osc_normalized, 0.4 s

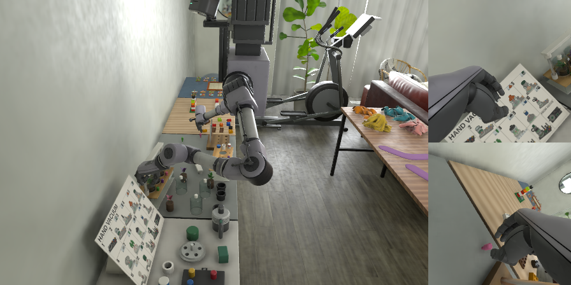R 276 -719 65, -20 -8 -98, 34 -94 0, 24, tips 15 27 124, 22 66 126, 5 66 125, -11 40 66, -27 38 60. L 399 350 323, 16 -5 -99, -95 25 -17, 23, tips 15 -28 124, 22 -66 125, 5 -66 125, -11 -40 66, -27 -38 60. Base. Camera 79 1441 1092, 4 -89 -46, -100 -5 1

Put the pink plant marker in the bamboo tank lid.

[-0.001, 0.008, -0.166, 0.000, 0.000, 0.000, 0.62, 0.000, 0.030, 0.000, -0.002, -0.029, -0.001, 0.000, -0.021, -0.004, 0.000, 0.000, 0.000, 0.000, 0.000, 0.000, 0.000, 0.000, 0.000, 0.000, 0.000, 0.000, 0.51, 0.000, 0.000, 0.000, 0.000, 0.000, 0.000, 0.000, 0.000, 0.000, 0.000, 0.000, 0.000, 0.000, 0.000, 0.000, 0.000, 0.000, 0.000]
